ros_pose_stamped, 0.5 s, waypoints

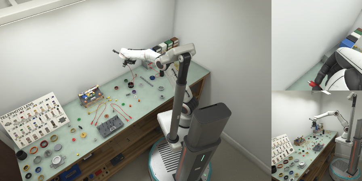R 760 292 1025, 22 23 -95, 68 -74 -2, 0, tips 24 53 154, 26 79 156, 9 62 95, -14 59 85, -31 58 77. Base. Camera -634 518 2110, 68 -15 -72, -28 -96 -7
pose: {position: {x: 0.7599, y: 0.2919, z: 1.0255}, orientation: {x: -0.920, y: -0.357, z: -0.148, w: 0.070}}
gripper: {position: 0.0000}
thumb: {thumb_x: 0.0242, thumb_y: 0.0529, thumb_z: 0.1542}
index: {index_x: 0.0260, index_y: 0.0785, index_z: 0.1564}
middle: {middle_x: 0.0093, middle_y: 0.0622, middle_z: 0.0952}
ring: {ring_x: -0.0144, ring_y: 0.0593, ring_z: 0.0846}
little: {little_x: -0.0307, little_y: 0.0578, little_z: 0.0766}
base: {forward: 0.0000, left: 0.0000, turn_left: 0.000}

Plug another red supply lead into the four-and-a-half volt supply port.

pose: {position: {x: 0.6998, y: 0.2942, z: 1.1548}, orientation: {x: -0.894, y: -0.385, z: -0.203, w: 0.107}}
thumb: {thumb_x: 0.0264, thumb_y: 0.0637, thumb_z: 0.1493}
index: {index_x: 0.0279, index_y: 0.0690, index_z: 0.1516}
middle: {middle_x: 0.0093, middle_y: 0.0633, middle_z: 0.0908}
ring: {ring_x: -0.0141, ring_y: 0.0606, ring_z: 0.0808}
little: {little_x: -0.0300, little_y: 0.0587, little_z: 0.0736}
